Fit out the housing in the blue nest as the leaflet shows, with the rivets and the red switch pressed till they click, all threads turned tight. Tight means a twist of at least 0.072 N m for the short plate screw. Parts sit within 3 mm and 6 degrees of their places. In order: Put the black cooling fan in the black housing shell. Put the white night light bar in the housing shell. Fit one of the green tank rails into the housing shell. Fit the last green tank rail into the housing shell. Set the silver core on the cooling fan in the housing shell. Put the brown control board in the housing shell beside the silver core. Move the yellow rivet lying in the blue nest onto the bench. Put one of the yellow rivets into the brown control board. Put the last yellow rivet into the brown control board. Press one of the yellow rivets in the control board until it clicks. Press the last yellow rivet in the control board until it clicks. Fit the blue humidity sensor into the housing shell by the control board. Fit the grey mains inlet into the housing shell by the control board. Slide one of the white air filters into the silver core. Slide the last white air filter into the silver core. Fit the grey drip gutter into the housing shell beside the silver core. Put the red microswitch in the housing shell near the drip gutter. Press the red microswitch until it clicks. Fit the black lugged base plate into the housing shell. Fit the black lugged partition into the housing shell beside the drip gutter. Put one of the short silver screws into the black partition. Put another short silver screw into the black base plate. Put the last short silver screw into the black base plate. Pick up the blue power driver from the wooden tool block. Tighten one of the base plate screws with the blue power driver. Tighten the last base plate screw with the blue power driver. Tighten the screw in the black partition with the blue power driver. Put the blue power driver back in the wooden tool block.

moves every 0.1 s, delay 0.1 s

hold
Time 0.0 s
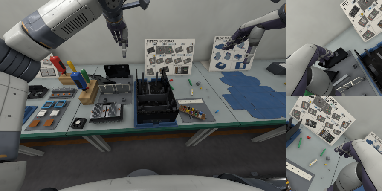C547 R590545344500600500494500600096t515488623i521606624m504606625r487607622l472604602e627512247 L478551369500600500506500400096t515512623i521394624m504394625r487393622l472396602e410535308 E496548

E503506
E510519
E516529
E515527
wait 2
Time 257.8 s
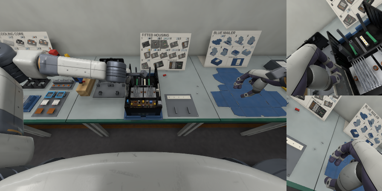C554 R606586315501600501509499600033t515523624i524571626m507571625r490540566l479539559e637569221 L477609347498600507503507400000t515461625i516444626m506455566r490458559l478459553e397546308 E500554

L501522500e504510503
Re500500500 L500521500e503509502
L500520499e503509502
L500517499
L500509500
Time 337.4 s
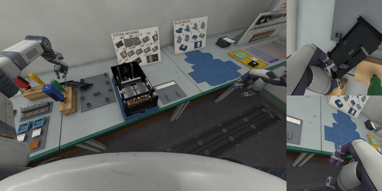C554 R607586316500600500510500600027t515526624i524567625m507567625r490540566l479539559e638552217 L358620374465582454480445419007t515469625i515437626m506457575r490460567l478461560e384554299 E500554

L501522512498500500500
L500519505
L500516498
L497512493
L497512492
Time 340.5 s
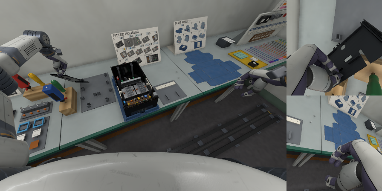C554 R607586316500600500510500600027t515526624i524567625m507567625r490540566l479539559e638552216 L360614374465581452480444420000t515459623i516447625m506455564r490458556l478459551e385552300 E500554

hold
hold
R493497502500496502500i500501500m500501500 L502488500
R484495504500492504500 L505476499499499500500
R475491506499487505500 L520469495498495501500e495481493
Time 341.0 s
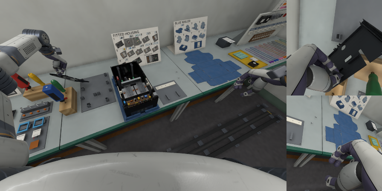C554 R605585316499600500506501600027t515526624i524568625m507568625r490540566l479539559e638552217 L360611374465581452480444420000t515459623i516447625m506454563r490457556l478458551e385552299 E500554

R469489507499484506500 L537473489496490503500e494479492
R465488509499482507500 L549476485495487505500e496479495
R464489509498482508500 L552478484494486505500
R464488510498481507500 L553479484493486505500
R464488510498482507500 L553480484493486504500
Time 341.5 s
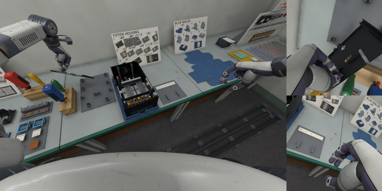C554 R589580320489599495478502598028t515526624i524568625m507568625r490540566l479539559e639552227 L380598367470575441498438422000t515459623i516447625m506454563r490457556l478458551e383542297 E500554

R463488510498481507500 L554480484493486504500
R464488510497482507500 L553479485493486503500e515487510
R464488510497481507500 L553479484493486503500e518485513
R463488510497482507500 L553479484493486503500e520485514
R463488510496482506500 L554479484492486503500e523482513
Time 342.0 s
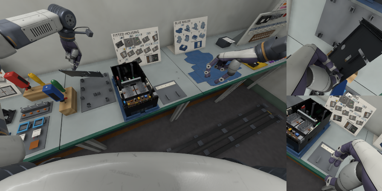C554 R570574324480597486448502585028t515526624i524568625m507568625r490540566l479539559e639550245 L406588359480566427520430431000t515459623i516447625m506454563r490457556l478458551e389536301 E500554

R463488510495482506500 L553480484492486502500e526477512
R463488510495482506500 L552480484492486502500e529473511
R463489510495482506500e484494543 L552482484492486502500e529477510
R465489509496482505500 L553483484492486501500e528483510
R467490509496483505500 L554486483492486500500e528485509
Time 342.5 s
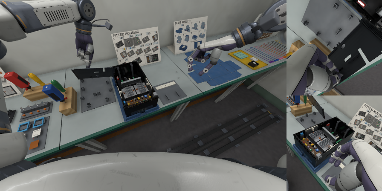C554 R552568329478593471424502565028t515526624i524568625m507568625r490540566l479539559e634548267 L433578350496555417538424448000t515459623i516447625m506454563r490457556l478458551e401525306 E500554

R473492507497487504500 L554489483492486500500e527488508
R480494505497491503500 L556492482492485500500e525493509
R490496502498495502500 L556496482492485500500e522500510
R496499501 L556498482491485499500e520503509
L555500482491485498500e520504509
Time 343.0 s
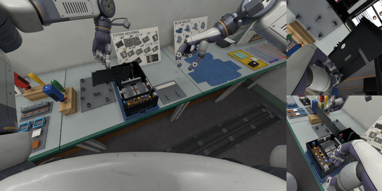C554 R541564331479590463414500550028t515526624i524568625m507568625r490540566l479539559e626546281 L461573341517544412549419469000t515459623i516447625m506454563r490457556l478458551e413520310 E500554

L556500482492485498500e518506508
L555501482492485498500e515510508
L555501481492485497500e514510508
L555502481492485496500e514508507
L555502481492485496500
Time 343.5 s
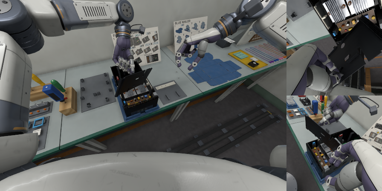C554 R541564331478590463414500551028t515526624i524568625m507568625r490540566l479539559e626547282 L489573331540530414551414494000t515459623i516447625m506454563r490457556l478458551e422524314 E500554

L555501481492485496500e511517508
L555501481493485496500e508528510
L553501482493485496500e506535510
L550501483494486496500e506538509
L540501487495488496500e506533507
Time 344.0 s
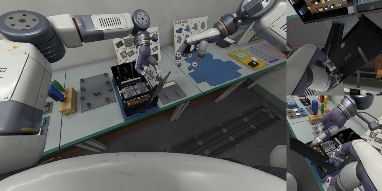C554 R541564331478590463414500551028t515526624i524568625m507568625r490540566l479539559e626546282 L514573323560518422546413515000t515459623i516447625m506454563r490457556l478458551e428533318 E500554

L530501490496491497500e506526505
L515500495e503513502
Le501506501
hold
L500500501500500499500
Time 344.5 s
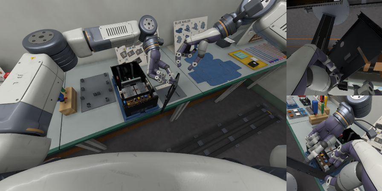C554 R541564331478590463414500551028t515526624i524568625m507568625r490540566l479539559e626547282 L527573318570512429541412525000t515459623i516447625m506454563r490457556l478458551e431543320 E500554

hold
hold
R498507496504498502500 L500500500
R495514493507495504500
R494518492507495505500
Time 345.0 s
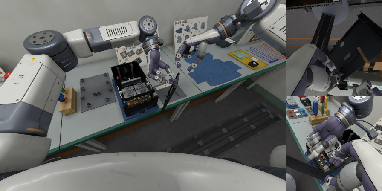C554 R541566331478591465413497549028t515526624i524568625m507568625r490540566l479539559e627547281 L528573319570512429540412525000t515459623i516447625m506454563r490457556l478458551e431544320 E500554

R494516493505496505500
R495514495503498503500 Lt503488496i503515494
R496512496
R497511496
R497510496
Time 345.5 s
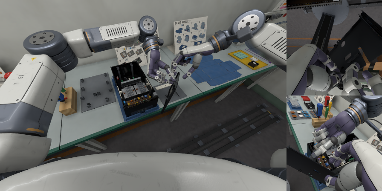C554 R538574328475592470411490544028t515526624i524568625m507568625r490540566l479539559e629551278 L527573319570512429540412525000t516460623i518447625m506455563r490457556l478458551e431544320 E500554

R498507498
hold
hold
Rt500505500i500496500m500495500
hold
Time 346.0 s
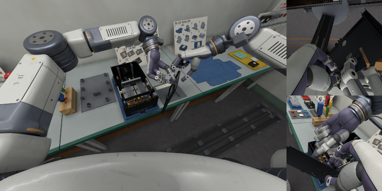C554 R537576327474592470411490544028t515526624i524568625m507568625r490540566l479539559e629552277 L527573319570512429540412525000t516460623i519447625m506455563r490457556l478458551e431544320 E500554

Rt499505500i500496500m500495500
Rt499504500i500495500m500494500
Rt500504500m500495500
Rt500504500i500495500m500494500
Rt500504500i500495500m500494500
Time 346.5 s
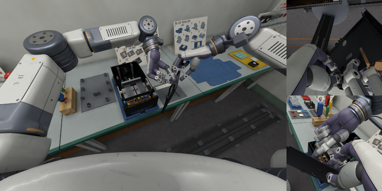C554 R538576327474592470411490544012t515533624i524561625m507559626r490540566l479539559e629552277 L527573319570512429540412525000t516460623i519447625m506455563r490457556l478458551e431544320 E500554

Rt500504500i500495500m500494500 Lt503487495
Rt500505500i500495500m500494500
Rt500505500i500495500
Rt500501500i500497500m499498499
Rt501509496i499497498m499495496r500500499
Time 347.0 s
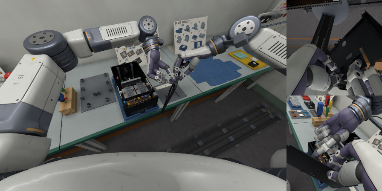C554 R538576327474592470411490544000t515538625i524553626m507553627r490540566l479539559e629552277 L527573319570512429540412525000t517460623i519447625m506455563r490457556l478458551e431544320 E500554

Rt502517493i498494497m499491495r500500497l501501498
Rt503523490i498492496m499489494
Rt502521491r500500497l501501497
Ri498492496m498488494r500500497
Rl500500498
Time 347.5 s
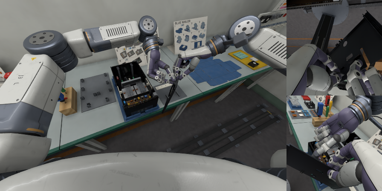C554 R538576327474592470411490544000t515540624i524552625m506552625r490540563l479540556e629552277 L527573319570512429540412525000t516460623i519447625m506455563r490457556l478458551e431544320 E500554

Ri498492497r500500497l500500498
R500500500
Rr500501497l500501498 L500500499
hold
Rt503521491r500501498l500501498
Lt501493498i500507497
Lt500499500i500501500
Rm503488493r500501499l500501499 Lt500502500i500498500
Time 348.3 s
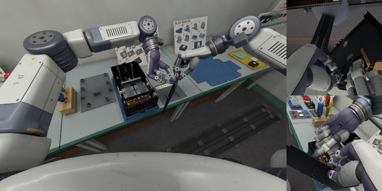C554 R537576327474592470411490544000t514540624i523552625m502551625r490541557l478541552e629552277 L527573319570512429540412525000t517460623i518447625m506455563r490457556l478458551e431544320 E500554

Lt500504500i500496500
Lt500508500i499492500m500501503r500501502l500501501
Rt502521491i498492496r499501499 Lt499508501i498491500m500501505r501504504l501502505
Li498494500m500500506r500501505l500501503
Li498498500m500500506r500501503l501502504
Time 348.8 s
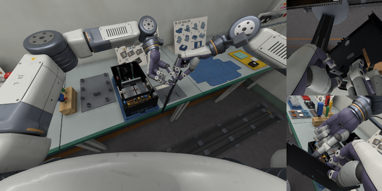C554 R538576327474592470411490544000t515540624i523552625m504551625r490542556l478542551e629552277 L527573319570512429540412525005t516467624i517438625m506456566r490458558l478459553e431544320 E500554

L498500502t499501500m500499503r500499504l501502503
L495499505m500500502l501501503
L491499509m500500502r500499503e496508500
L488498512r500500502l500500502e495511500
L485498515
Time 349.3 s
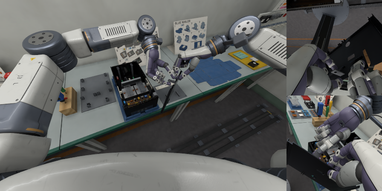C554 R537576327474592470411490544000t515540624i523553625m504551625r489543556l478542551e629552277 L526573320570512429540412525009t515470624i516436625m506455572r490459563l479461558e430545320 E500554

Rt500521491i498491496m501489494r500501500 L482497518m500501501r500501501
L482497518r500501501
L484497516m500501501
L489498511
hold
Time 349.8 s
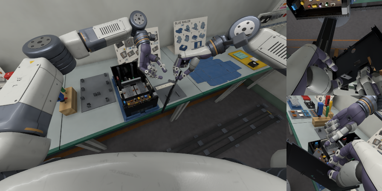C554 R537576327475592470411490544000t514540624i523552625m505551625r490543556l478542551e629552277 L518572328570512429540412525008t515470624i516436625m506456574r490460565l478461559e427547320 E500554

hold
hold
hold
L500500500
Rt499518493i498492497m501491495 L494500500502501501500
Rt499515494i498493497 L485501499504504503500
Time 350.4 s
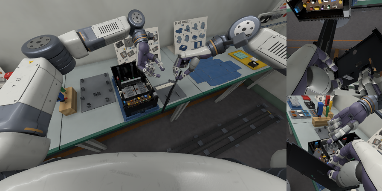C554 R537576327475592470411490544000t514540624i523552625m505551625r490543556l478542551e629552277 L516572330570512429540412525008t515470624i516436625m506457574r490460566l478461559e427547320 E500554

Rt499514495i498494498m500493497 L473501498508507505500
Rt498513495m499495498 L464502496511510507500
R494500504501502499500t498512496i499495498 L456503496513512509500e478482492
R485500512502505499500t498511496 L454503495513513510500e478481491
R474499522502509498500 L454503495513513509500e476481489
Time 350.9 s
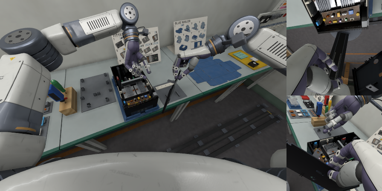C554 R536576328475592472412490546000t514539624i523553625m507552626r490543556l478542551e629552278 L500573328556531423552415504008t515470624i516436625m506457574r490460566l478461559e419542318 E500554

R464499531503512497500t499511496i499496498 L454503495514513508500e474477486
R457499536504514496500 L453504495514513508500e474469482
R454499537504516495500 L453503495515513508500e474467479
R454499537504517495500t499510496 L453503494515513507500e474467476
R453499538504517495500 L453503493516513506500e470476474
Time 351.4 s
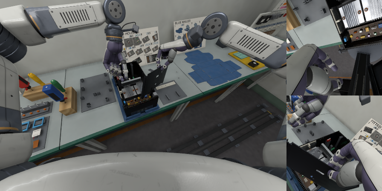C554 R520576343475595480422492562000t514539624i523553625m507552626r490543556l478542551e618548292 L478576326536553423560424475008t515470624i516436625m506457574r490460566l478461559e407529310 E500554

R453499539504516495500 L453503493515513505500e468486474
R452499540504516495500 L453504494516513505500
R452499540504516495500e447480529 L452504494516513504500
R453500539503517495500e442480526 L453504493516513503500
R457504536503516495500 L453504492516513503500
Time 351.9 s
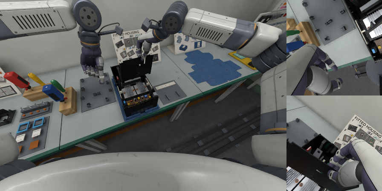C554 R494576365480598493443495582000t514539624i523553625m507552626r490543556l478542551e595539309 L451578323513577437555442440008t515470624i516436625m506457574r490460566l478461559e390522296 E500554

R463514531503513495500 L453504492517513502500
R474523522503509497500 L452504492516513501500
R487528511 L452504493516513500500
R498522503501502500500 L453504493516513500500
R502512500t499510497i500496499m499494497 L453505492517513499500
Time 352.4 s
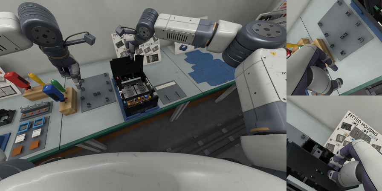C554 R481585376485599498456495590000t514539624i523553625m507552626r490543556l478542551e575538317 L427581321500591459540463416008t515470624i516436625m506457574r490460566l478461559e370530275 E500554

L452504491517513498500
L451505491516512497500
L451505492516512497500
L453506492515512497500
L460504493514511498500
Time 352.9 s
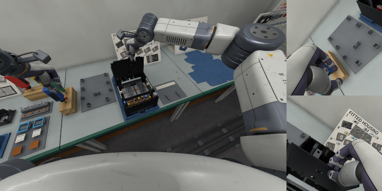C554 R481587376485599499457494590000t514539624i523553625m506552626r490543556l478542551e575539318 L403584318498599487519487403008t515470624i516436625m506457574r490460566l478461559e358551241 E500554

L469504495511508498500e507531456
L480502497507505499500
L490502499
hold
hold
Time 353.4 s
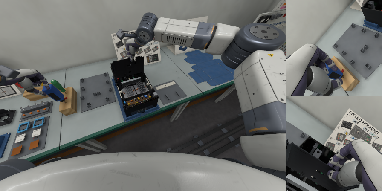C554 R481586376485599499457494590000t514539624i523553625m506552626r490543556l478542551e575539318 L391585317500600500509500400008t515470624i516436625m506457574r490460566l478461559e359564221 E500554

hold
hold
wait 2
R499499499m500493496
hold
hold
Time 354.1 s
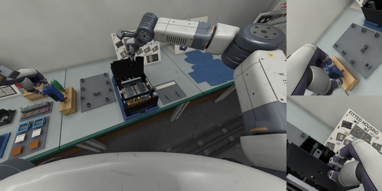C554 R481586376485599499457494590000t514539624i523553625m506551626r490543556l478542551e574539318 L391585317500600500509500400008t515470624i516436625m506457574r490460566l478461559e359564221 E500554

R500500500
hold
hold
R502501501501500503500
R503501501503500505500
hold
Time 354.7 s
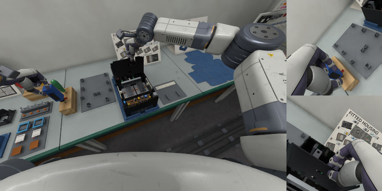C554 R481586376484599499457494590000t514539624i523553625m507551625r490543556l478542551e575540317 L391585317500600500509500400008t515470624i516436625m506457574r490460566l478461559e359564221 E500554

hold
hold
hold
R500500499501499501500
hold
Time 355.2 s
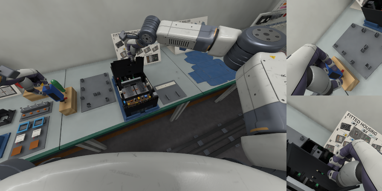C554 R482586376481598502457490590000t514539624i523553625m507551625r490543556l478542551e577541317 L391585317500600500509500400008t515470624i516436625m506457574r490460566l478461559e359564221 E500554

R501503499
R501505500e500499500
R500508500
R500506500
R501505500
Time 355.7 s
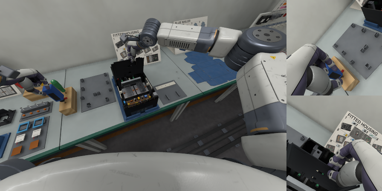C554 R482588376480598502456489589000t514539624i523553625m507551625r490543556l478542551e578541317 L391585317500600500509500400008t515470624i516436625m506457574r490460566l478461559e359564221 E500554

R503502501t500511496i499497499
R503500502
R503500501
R500501500501500499500
R498503499501500497500
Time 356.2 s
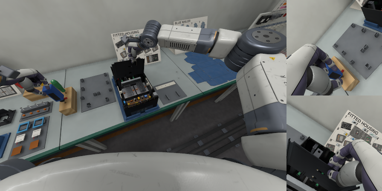C554 R483589376480598502456489589000t515539624i523554625m507551625r490543556l478542551e578542317 L391585317500600500509500400008t515470624i516436625m506457574r490460566l478461559e359564221 E500554

R496503498501500497500
R496503499501500497500
R497504499
R498505499
R499506499
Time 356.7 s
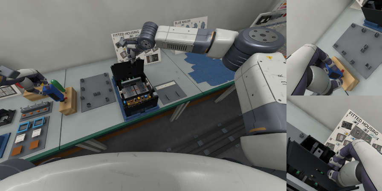C554 R482591376484599504456489589000t515539624i523554625m507551625r490543556l478542551e576541317 L391585317500600500509500400008t515470624i516436625m506457574r490460566l478461559e359564221 E500554

R498507499
hold
hold
hold
R497499498
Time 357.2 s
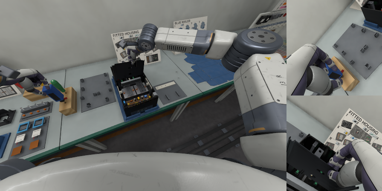C554 R482592376484599504456489589000t514539624i523553625m507551625r490543556l478542551e576542318 L391585317500600500509500400008t515470624i516436625m506457574r490460566l478461559e359564222 E500554

R498494499
R499490500
R501488501
R502491501501500500500
R502496500 L501499500
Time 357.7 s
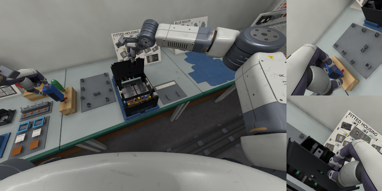C554 R482589376484599504456489589000t514539624i523554625m507551625r490543556l478542551e577541317 L391585317500600500509500400008t515470624i516436625m506457574r490460566l478461559e359564221 E500554

hold
hold
hold
R500498500499498502500
R500497499499497503500
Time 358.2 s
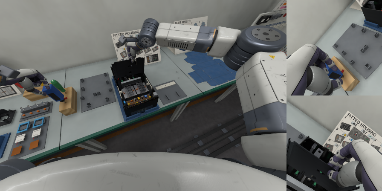C554 R482588376484599505456489589000t514539624i523554625m507551625r490543556l478542551e577540317 L391585317500600500509500400008t515470624i516436625m506457574r490460566l478461559e359564222 E500554

R500499500499498502500
R499503500
R499504500
R500505500
Rt501510496
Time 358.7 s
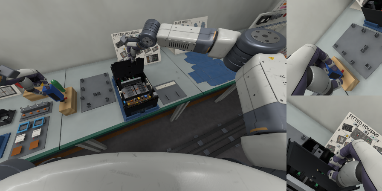C554 R482589376482598503454489588000t514539624i523554625m507551625r490543556l478542551e578542317 L391585317500600500509500400008t515470624i516436625m506457574r490460566l478461559e359564222 E500554

R502502500
R503500501e502497499
hold
R501500501
R500501500
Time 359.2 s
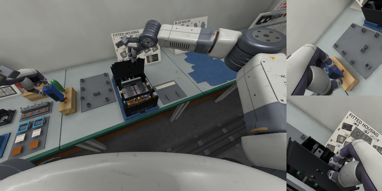C554 R483589376482598503454489588000t515539624i523554625m507551625r490543556l478542551e578541317 L391585317500600500509500400008t515470624i516436625m506457574r490460566l478461559e359564222 E500554

R499501500500500499500
R499501499
hold
hold
hold
R500500500501499500500
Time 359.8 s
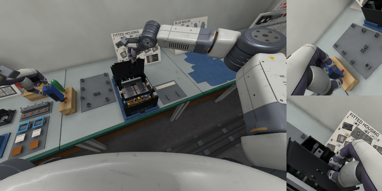C554 R482590376483598503453489588000t515539624i523554625m507551625r490543556l478542551e578541317 L391585317500600500509500400008t515470624i516436625m506457574r490460566l478461559e359564222 E500554

R500500499501498500500
R499501499501499499500
R498501499
R498501499500500499500
R499501499500499499500
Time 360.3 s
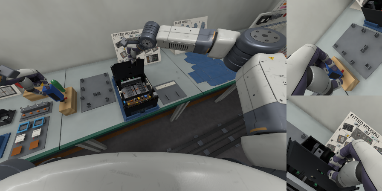C554 R482590376483599504452488587000t515539624i523554625m507551625r490543556l478542551e577542317 L391585317500600500509500400008t515470624i516436625m506457574r490460566l478461559e359564222 E500554

R499501499500500499500
R499500500
R499500500501500499500
R499501499
R499502499
